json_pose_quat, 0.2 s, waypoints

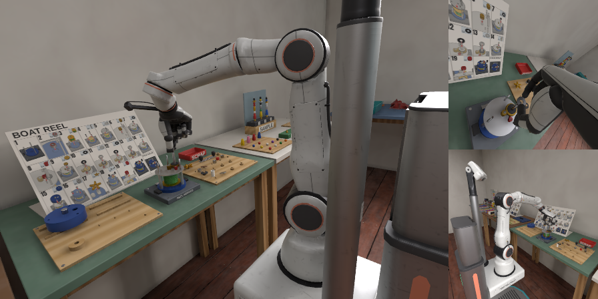R 605 10 157, 8 -6 -100, 65 -75 10, 10, tips 25 43 155, 25 86 157, 9 63 91, -14 60 81, -31 59 74. Base. Camera -160 533 426, 66 -69 -30, -74 -67 -8
{"arm": {"position": [0.605, 0.010, 0.157], "rotation": [0.043, 0.935, 0.351, 0.026], "gripper": 0.010, "thumb": [0.025, 0.043, 0.155], "index": [0.025, 0.086, 0.157], "middle": [0.009, 0.063, 0.091], "ring": [-0.014, 0.060, 0.081], "little": [-0.031, 0.059, 0.074]}, "base": [0.000, 0.000, 0.000]}

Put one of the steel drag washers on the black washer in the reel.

{"arm": {"position": [0.605, 0.011, 0.150], "rotation": [0.042, 0.935, 0.350, 0.026], "gripper": 0.000, "thumb": [0.025, 0.048, 0.153], "index": [0.026, 0.082, 0.155], "middle": [0.009, 0.063, 0.092], "ring": [-0.014, 0.059, 0.082], "little": [-0.030, 0.059, 0.074]}}
